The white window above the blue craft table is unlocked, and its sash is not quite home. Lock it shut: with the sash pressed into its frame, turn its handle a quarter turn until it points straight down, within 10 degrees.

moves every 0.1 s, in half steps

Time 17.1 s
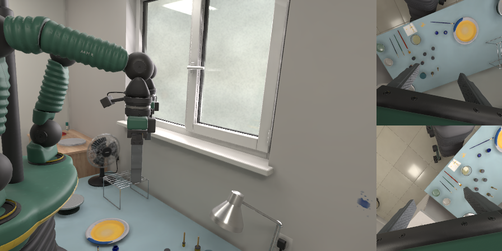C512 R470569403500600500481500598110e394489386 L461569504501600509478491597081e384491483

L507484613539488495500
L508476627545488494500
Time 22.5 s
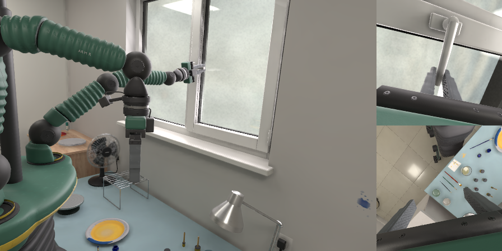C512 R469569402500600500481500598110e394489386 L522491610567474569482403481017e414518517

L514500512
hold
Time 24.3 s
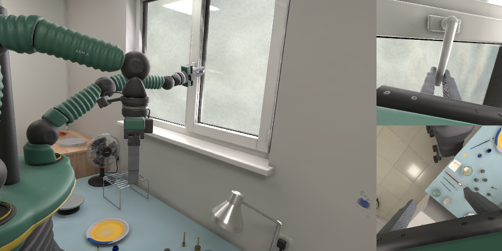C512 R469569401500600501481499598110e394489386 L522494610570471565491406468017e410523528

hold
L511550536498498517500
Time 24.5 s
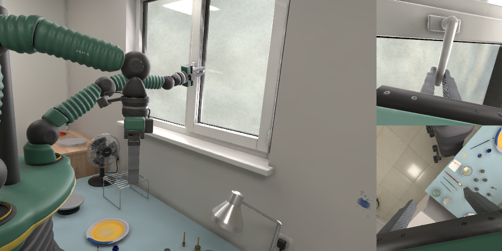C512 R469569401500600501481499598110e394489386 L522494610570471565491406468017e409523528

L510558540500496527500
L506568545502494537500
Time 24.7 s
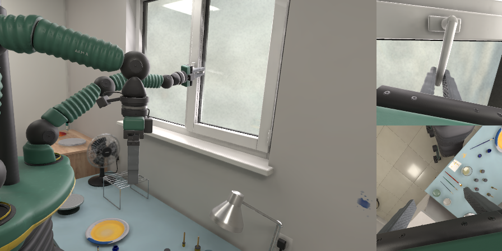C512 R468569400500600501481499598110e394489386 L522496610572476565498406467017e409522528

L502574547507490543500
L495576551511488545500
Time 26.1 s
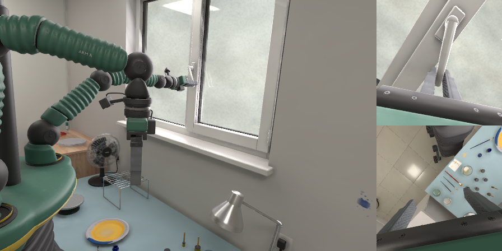C512 R470569400500600501481499598110e394489386 L511515621571503570566463435017e405516525

L447524581526490534500e495498503
L447518579526490531500e493500505
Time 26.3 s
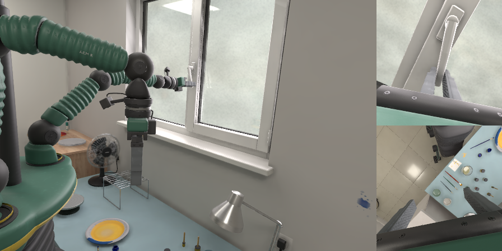C512 R470569400500600501481499598110e394489386 L509516623570504571569473433017e403516526

L447514579524490527500e496500502
L451510574520490523500e501500498
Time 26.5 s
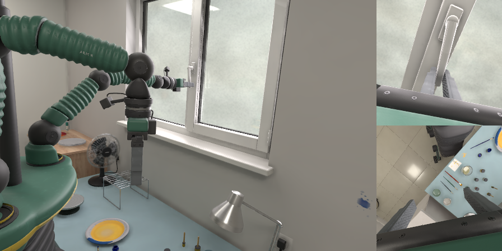C512 R470569400500600501481499598110e394489386 L507517626570504572572488431017e402516527

L455506570517490517500
L459504565512492513500
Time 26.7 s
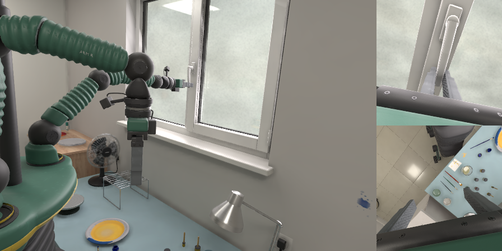C512 R471569400500600501481499598110e394489386 L505517627569505572572495431017e401515528

L463502561509492508500
L466502558
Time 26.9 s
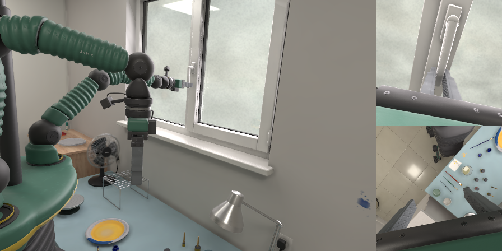C512 R471569401500600501481499598110e394489386 L505517627569505572572497431017e400515528

hold
hold
L477500544503492503534
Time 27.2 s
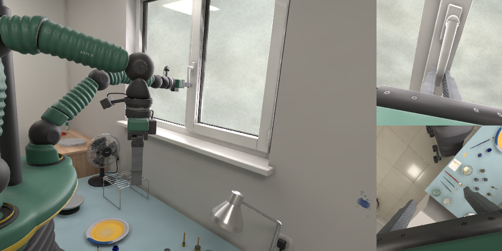C512 R471569401500600501481499598110e394489386 L505517627569505572572497431017e400515528

L487498533
L500498518
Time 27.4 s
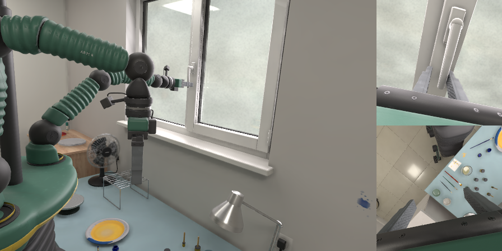C512 R470569402500600500481500598110e394489386 L504517630567505574574498433041e402515527

L511502494
L513494476
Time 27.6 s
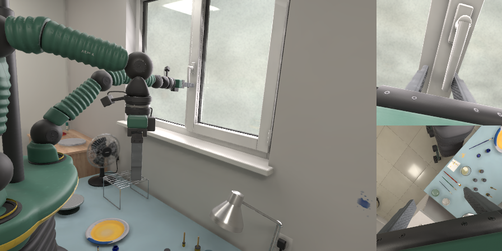C512 R469569405500600499481501598110e394489386 L504518633567505574575498433051e404515524

L507488471
L491490468
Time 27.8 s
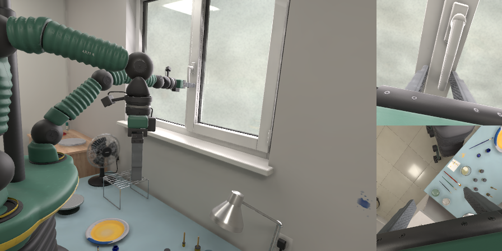C512 R470569405500600500481500598110e394489386 L506517631566505575575499434051e405514522

L473492461501500498509
L450490448
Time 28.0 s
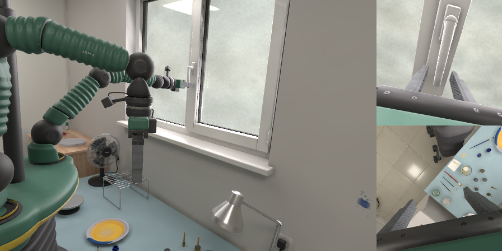C512 R470569403500600500481500598110e394489386 L504517626566504575575499434057e401510521

L435492435
L432492429
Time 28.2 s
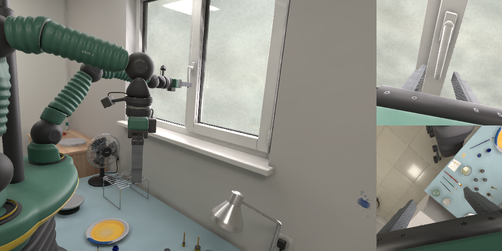C512 R470569403500600500481500598110e394489386 L498516619566504575575499434060e393504518

L440494432
L457494446
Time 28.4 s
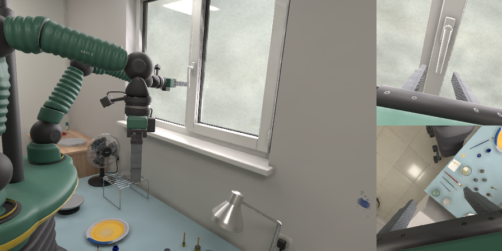C512 R469569404500600500481500598110e394489386 L491516613566504575575499434060e386499513

L472496465
L488498484
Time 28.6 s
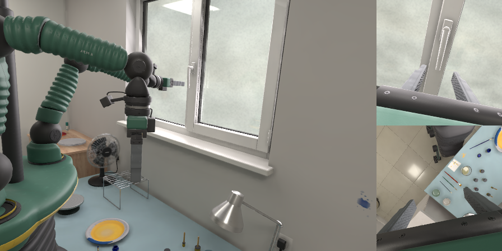C512 R470569403500600500481500598110e394489386 L488516609566504575575499434060e383496509

hold
hold
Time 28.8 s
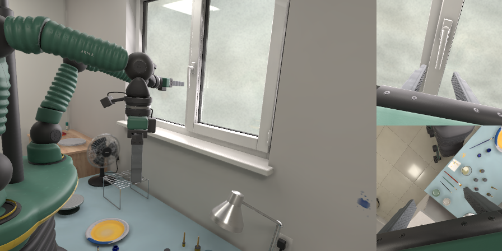C512 R470569403500600500481500598110e394489386 L488516608566504575575499434060e383496509

hold
L495496496
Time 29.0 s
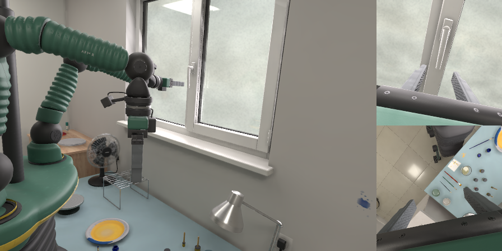C512 R470569403500600500481500598110e394489386 L488516609566504575575499434060e383496509

hold
hold
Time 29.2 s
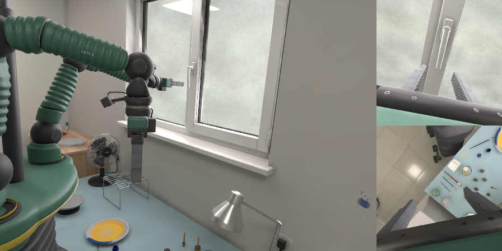C512 R470569403500600500481500598110e394489386 L488516608566504575575499434060e383496509

hold
hold
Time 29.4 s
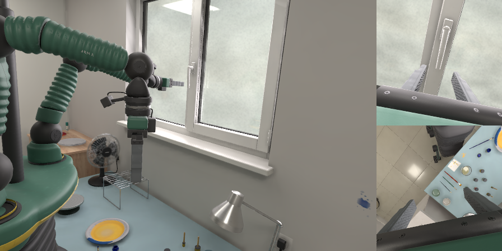C512 R470569403500600500481500598110e394489386 L488516608566504575575499434060e383496509

hold
hold
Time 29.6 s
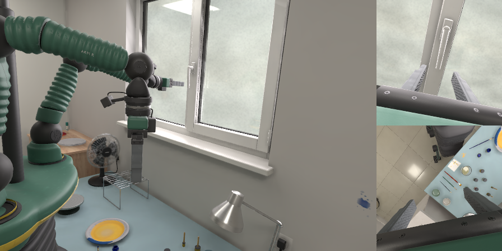C512 R470569403500600500481500598110e394489386 L488516608566504575575499434060e383496509

hold
hold
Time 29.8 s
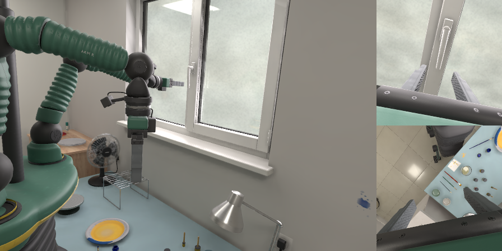C512 R470569403500600500481500598110e394489386 L488516608566504575575499434060e383496509

hold
hold
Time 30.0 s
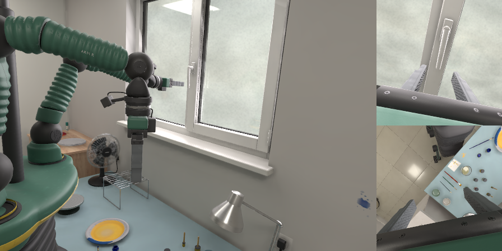C512 R470569403500600500481500598110e394489386 L488516608566504575575499434060e383496509

done
